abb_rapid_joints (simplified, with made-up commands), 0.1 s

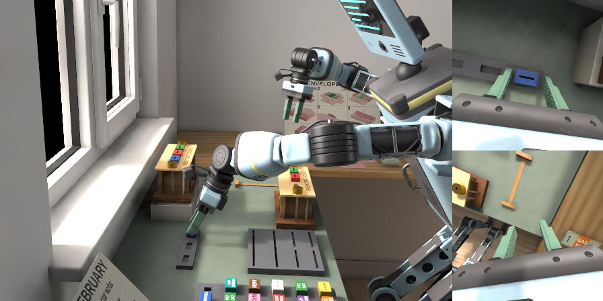R joints 124 76 -72 125 -81 95 15, 426 -337 222, 17 12 -98, 57 -82 0, 44. L joints 124 26 -112 72 -104 53 55, 711 193 37, 45 0 -89, 0 -100 0, 58. Torso joints 346. Base. Camera 572 1526 634, 4 -96 -28, -100 -5 2
T_ROB_R: MoveAbsJ [124.2,76.4,-72.1,124.7,-80.6,94.7,14.7], v10, fine, tool0;
T_ROB_R: g_MoveTo 43.7;
T_ROB_L: MoveAbsJ [124.0,26.0,-112.3,71.8,-103.8,53.0,54.8], v10, fine, tool0;
T_ROB_L: g_MoveTo 57.7;
Set_torso [345.7];
Set_base [0.0,0.0,0.0];

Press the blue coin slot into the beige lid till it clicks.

T_ROB_L: MoveAbsJ [122.8,25.8,-112.4,71.2,-104.7,51.9,55.6], v80, fine, tool0;
Set_base [-0.1,0.1,0.0];
